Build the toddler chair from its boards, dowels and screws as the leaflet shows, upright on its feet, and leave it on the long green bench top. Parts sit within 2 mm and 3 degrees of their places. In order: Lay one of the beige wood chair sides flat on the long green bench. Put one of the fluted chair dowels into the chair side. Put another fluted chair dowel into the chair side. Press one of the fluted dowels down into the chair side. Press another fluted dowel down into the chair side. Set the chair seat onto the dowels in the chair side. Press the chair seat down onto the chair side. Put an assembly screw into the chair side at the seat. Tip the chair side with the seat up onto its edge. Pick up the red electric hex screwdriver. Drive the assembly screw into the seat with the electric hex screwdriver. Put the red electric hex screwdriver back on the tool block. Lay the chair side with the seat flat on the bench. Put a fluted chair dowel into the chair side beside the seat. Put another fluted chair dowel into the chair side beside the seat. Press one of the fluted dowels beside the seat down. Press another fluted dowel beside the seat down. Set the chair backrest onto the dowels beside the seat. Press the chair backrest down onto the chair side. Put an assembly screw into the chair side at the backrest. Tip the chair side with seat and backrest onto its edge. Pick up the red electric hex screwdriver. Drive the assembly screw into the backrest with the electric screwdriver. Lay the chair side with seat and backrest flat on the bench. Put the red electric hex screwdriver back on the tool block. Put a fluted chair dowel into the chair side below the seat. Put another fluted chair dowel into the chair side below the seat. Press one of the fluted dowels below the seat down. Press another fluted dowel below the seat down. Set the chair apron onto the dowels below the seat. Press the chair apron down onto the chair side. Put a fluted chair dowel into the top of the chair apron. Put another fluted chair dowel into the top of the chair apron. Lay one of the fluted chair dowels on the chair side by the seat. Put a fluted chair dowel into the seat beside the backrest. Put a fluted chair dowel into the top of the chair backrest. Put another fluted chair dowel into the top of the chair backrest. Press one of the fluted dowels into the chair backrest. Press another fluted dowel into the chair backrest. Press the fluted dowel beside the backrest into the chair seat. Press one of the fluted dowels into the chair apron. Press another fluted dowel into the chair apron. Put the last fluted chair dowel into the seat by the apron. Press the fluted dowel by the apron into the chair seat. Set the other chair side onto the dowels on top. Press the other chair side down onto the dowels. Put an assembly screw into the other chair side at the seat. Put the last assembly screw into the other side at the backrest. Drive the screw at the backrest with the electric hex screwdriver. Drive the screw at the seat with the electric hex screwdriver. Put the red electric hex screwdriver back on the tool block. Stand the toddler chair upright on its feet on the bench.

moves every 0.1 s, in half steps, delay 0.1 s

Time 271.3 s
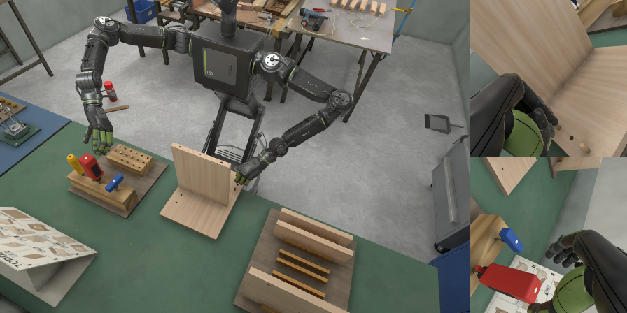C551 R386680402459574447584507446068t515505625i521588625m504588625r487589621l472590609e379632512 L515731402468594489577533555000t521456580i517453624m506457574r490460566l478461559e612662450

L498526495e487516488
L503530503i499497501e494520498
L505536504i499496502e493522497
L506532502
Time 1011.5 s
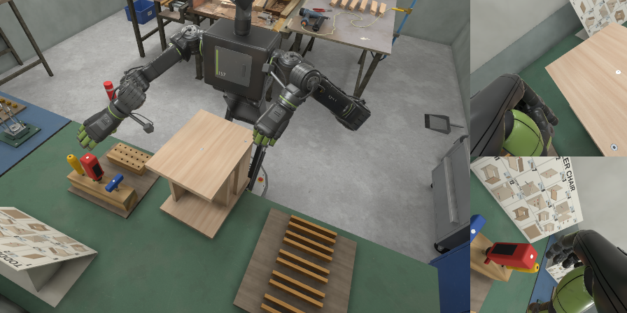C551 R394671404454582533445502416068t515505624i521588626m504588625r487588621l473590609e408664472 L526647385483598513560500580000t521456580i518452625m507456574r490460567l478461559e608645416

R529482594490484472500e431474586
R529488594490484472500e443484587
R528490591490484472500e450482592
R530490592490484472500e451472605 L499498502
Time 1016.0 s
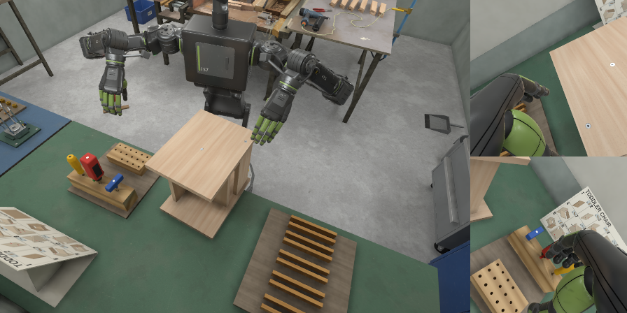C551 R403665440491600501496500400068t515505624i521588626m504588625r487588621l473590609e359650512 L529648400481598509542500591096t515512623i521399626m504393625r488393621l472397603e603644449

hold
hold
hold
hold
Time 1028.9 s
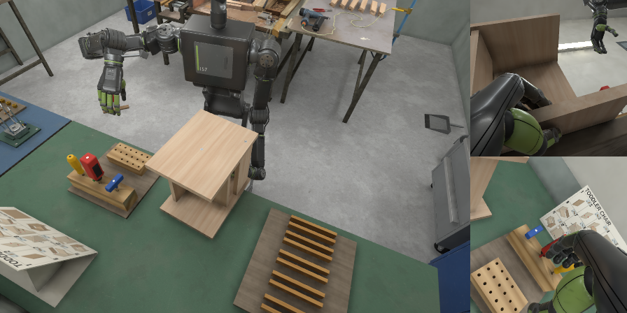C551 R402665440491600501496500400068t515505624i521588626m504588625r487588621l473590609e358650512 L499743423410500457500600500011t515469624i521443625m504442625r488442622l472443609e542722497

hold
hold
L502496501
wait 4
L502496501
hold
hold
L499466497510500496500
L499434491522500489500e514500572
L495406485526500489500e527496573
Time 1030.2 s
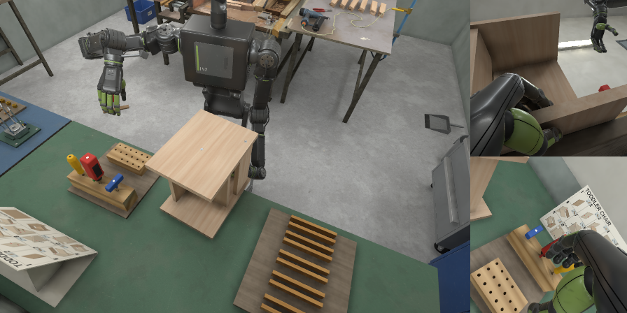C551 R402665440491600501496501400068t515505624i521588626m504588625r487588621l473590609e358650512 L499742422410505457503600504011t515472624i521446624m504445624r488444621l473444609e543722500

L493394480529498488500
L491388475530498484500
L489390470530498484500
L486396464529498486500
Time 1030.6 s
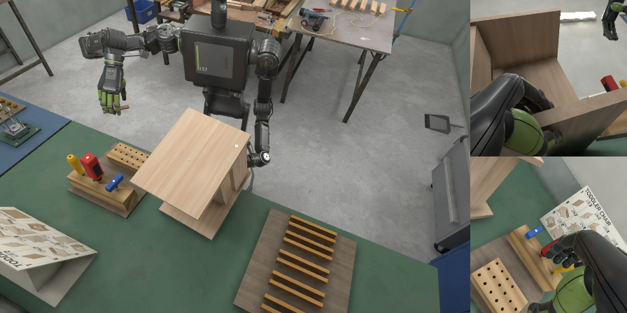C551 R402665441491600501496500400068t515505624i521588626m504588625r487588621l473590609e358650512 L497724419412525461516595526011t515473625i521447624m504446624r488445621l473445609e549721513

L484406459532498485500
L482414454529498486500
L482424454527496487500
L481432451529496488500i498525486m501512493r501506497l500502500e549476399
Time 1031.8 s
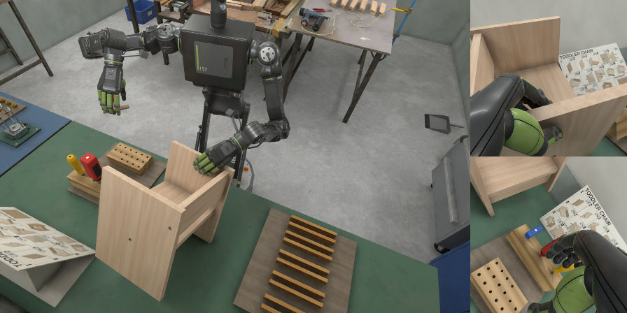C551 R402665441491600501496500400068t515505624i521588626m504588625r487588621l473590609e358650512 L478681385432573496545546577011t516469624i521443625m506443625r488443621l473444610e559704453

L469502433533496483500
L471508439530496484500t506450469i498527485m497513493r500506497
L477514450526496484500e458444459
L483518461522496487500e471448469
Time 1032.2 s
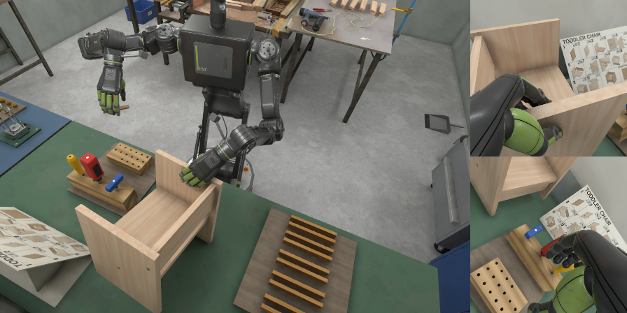C551 R402665440491600501496500400068t515505624i521588626m504588625r487588621l473590609e358650512 L469676370441580512549524584011t517468624i521442625m506442625r488442622l474443610e547687436

L489520470522496489500e472454478
L493522474521496491500e469460485
L497522481518494492500e471470491
L499524487514494493500e476478495
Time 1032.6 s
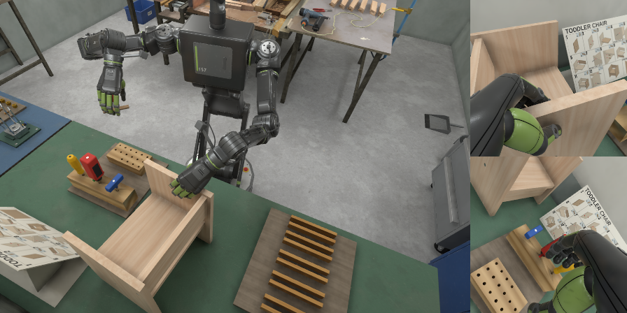C551 R402665440491600501496500400068t515505624i521588626m504588625r487588621l473590609e358650512 L464675361447582522551510585011t517466623i521440626m503440625r488441622l473442610e539673429

L500524489513494494500e477480497
L502520490513494494500e479474494
L502510490
L504500491
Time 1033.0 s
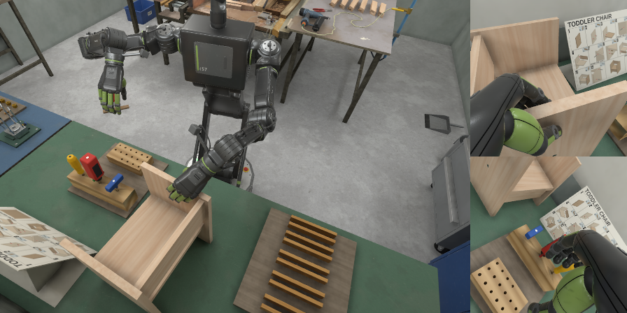C551 R402665441491600500496500400068t515505624i521588626m504588625r487588621l473590609e359650512 L463675359450582527551503586011t516467624i521441625m503441625r488441622l473442610e535666427

L505490493i498527486m502514493r501506498l500505499
L507482494
L505482498
hold
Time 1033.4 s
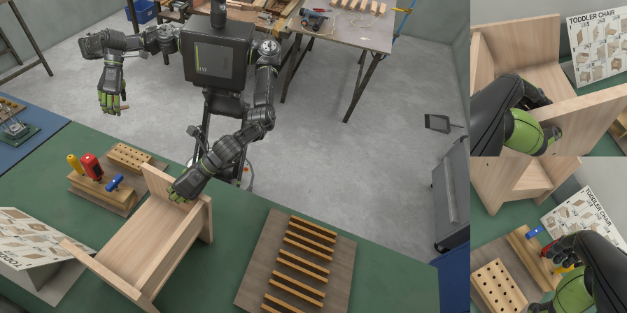C551 R402665440491600501496501400068t515505624i521588626m504588625r487588621l473590609e359650512 L463675358451582529550500587011t516468624i522442625m504442625r488441622l473442610e534664426

hold
L499496504t505464483i498517492m500509496r500504498l500503499
Lt501491498i499504499m500502499r500501500l500501500
Lt500501500i500498500m500498500r500498500l500498500
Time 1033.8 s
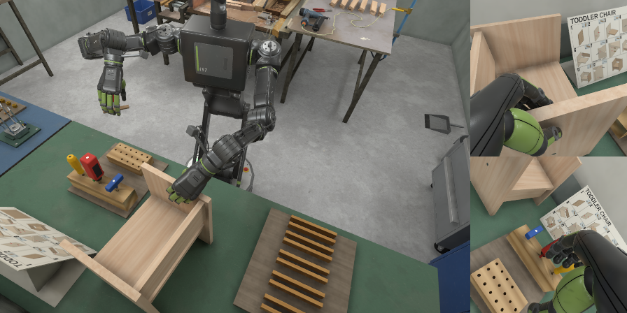C551 R402665440491600501496500400068t515505624i521588626m504588625r487588621l473590609e358650513 L463675358451582528549500587012t515469624i521442625m504442625r488441622l473442610e534664426

L502494501t501503500i501496500m500496500r500496500l500497500
Lt501505499i501493500m500493500r500493500l500491499
Lt501513499i500484500m500485500r500489500l500484499
L503502503r500488500
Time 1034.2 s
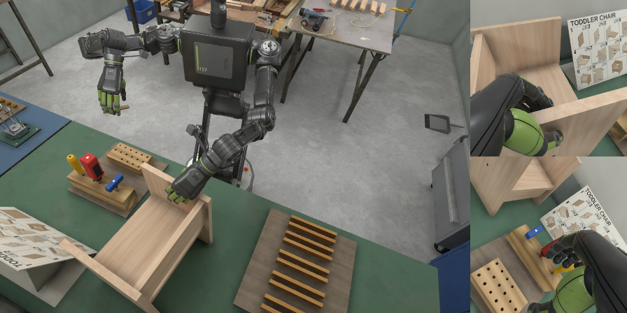C551 R402665440491600501496500400068t515505624i521588626m504588625r487588621l473590609e358650513 L462674357450582528549500587021t515473624i522438625m504437625r488437622l473438610e534664426

Lt500506500r500491500l500490499
Lt499500500
Ll500498500
Lt500498500
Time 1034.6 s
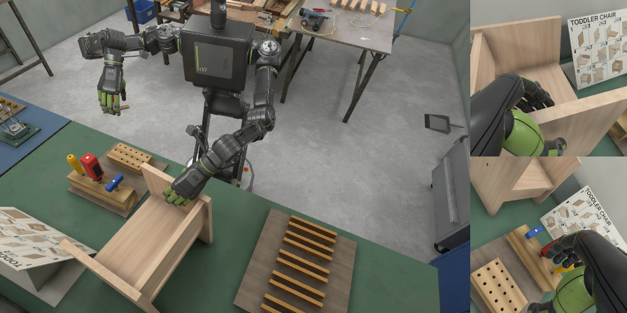C551 R402665440491600501496500400068t515505624i521588626m504588625r487588621l473590609e358650513 L462674358450582528549500587043t515483624i521425625m504425625r488425622l473422609e534664426

hold
hold
L505498504
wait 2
L508488501
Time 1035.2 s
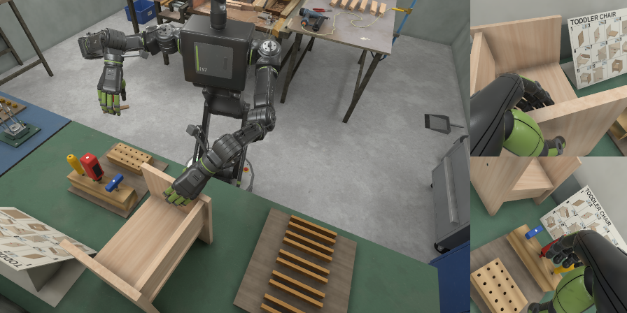C551 R402665440491600501496500400068t515505624i521588626m504588625r487588621l473590609e358650513 L463674358450582528549500587042t515481624i521425625m504425625r488425622l473422609e534664426

L525460491
L543436483
L556428484
L564440496
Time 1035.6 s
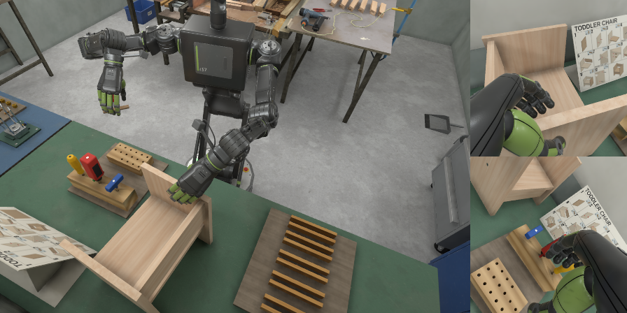C551 R402665440491600501496500400068t515505624i521588626m504588625r487588621l473590609e358650513 L469665355450582528549500587042t515481624i521425625m504425625r488425622l473422609e536659425

L575464517
L581486535
L582496542
L584496542
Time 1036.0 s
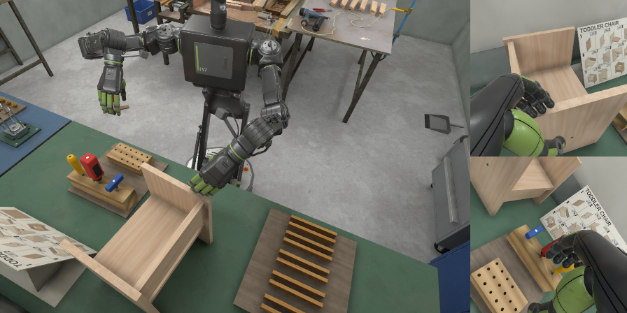C551 R402665440491600501496500400068t515505624i521588626m504588625r487588621l473590609e358650513 L484659359450582527549500587042t515481624i521425625m504425625r488425622l473422609e545660424

L584498544
L572500540
L540500523
L512500507502502501500
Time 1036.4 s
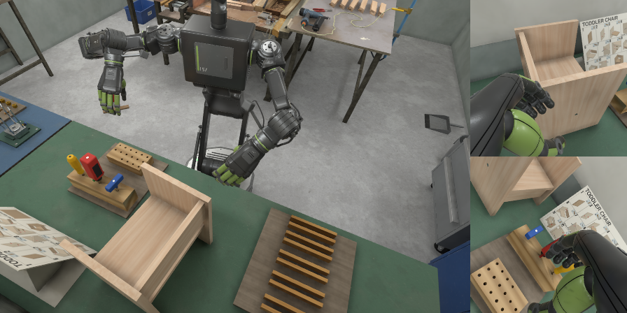C551 R402665440491600501496500400068t515505624i521588626m504588625r487588621l473590609e358650513 L500659367450582527548500587042t515481624i521425625m504425625r488425622l473422609e559668428

hold
L499498502
hold
hold
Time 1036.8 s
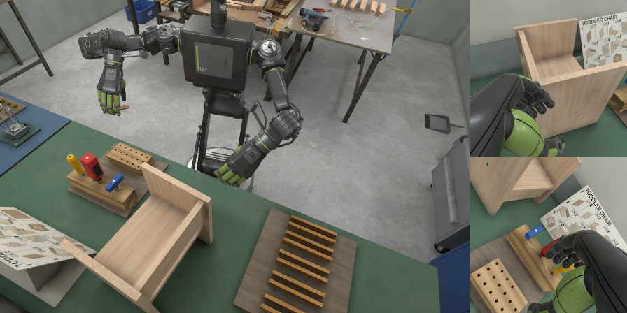C551 R402665440491600501496500400068t515505624i521588626m504588625r487588621l473590609e358650513 L500659367450582528549500587042t515481624i521425625m504425625r488425622l473422609e560668428

L502496505
L502496505
hold
hold
L528504490
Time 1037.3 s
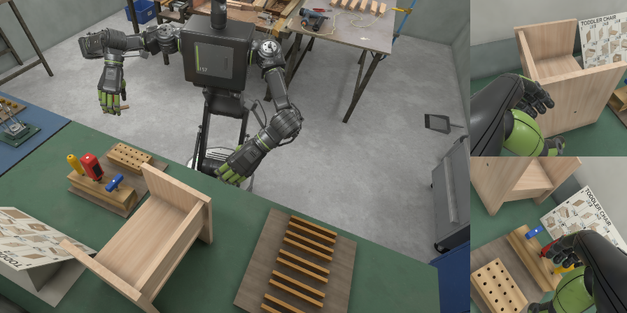C551 R402665440491600501496500400068t515505624i521588626m504588625r487588621l473590609e358650513 L501659368450582528549500587042t515481624i521425625m504425625r488425622l473422609e560668428

L556508479
L569510474
L562510475
L538504485
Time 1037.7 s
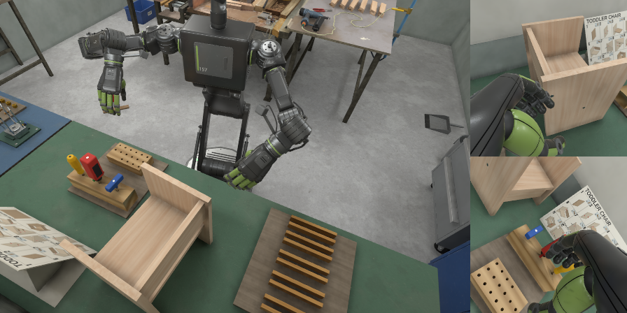C551 R402665440491600501496500400068t515505624i521588626m504588625r487588621l473590609e358650513 L509660363450582528549500587042t515481624i521425625m504425625r488425622l473422609e563666429

hold
L501498503
hold
hold
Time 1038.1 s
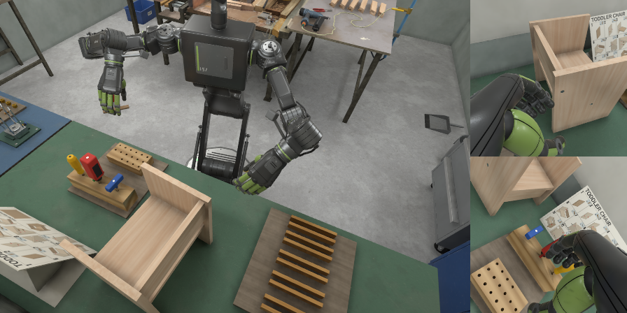C551 R402665440491600501496500400068t515505624i521588626m504588625r487588621l473590609e358650513 L514661361450582528549500587042t515481624i521425625m504425625r488425622l473422609e565665429

hold
hold
L502498501
hold
L499498502
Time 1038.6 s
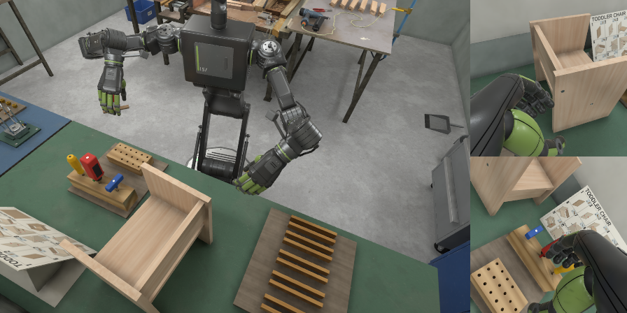C551 R402665440491600501496500400068t515505624i521588626m504588625r487588621l473590609e358650513 L514661361450582528549500587042t515481624i521425625m504425625r488425622l473422609e565665429

hold
hold
hold
hold
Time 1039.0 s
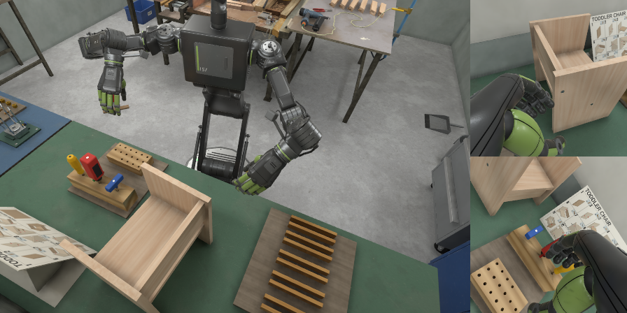C551 R402665440491600501496500400068t515505624i521588626m504588625r487588621l473590609e358650513 L514661361450582528549500587042t515481624i521425625m504425625r488425622l473422609e564665429

hold
hold
hold
hold
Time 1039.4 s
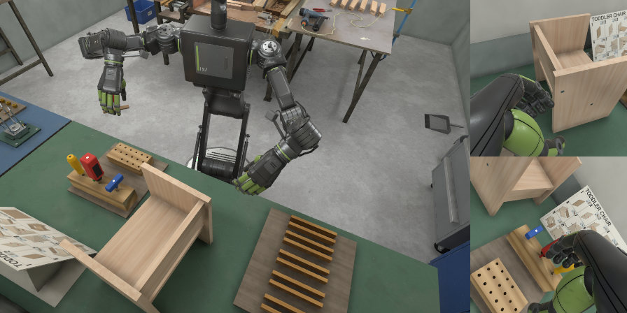C551 R402665440491600501496500400068t515505624i521588626m504588625r487588621l473590609e358650513 L514661361450582528549500587042t515481624i521425625m504425625r488425622l473422609e564665429

done
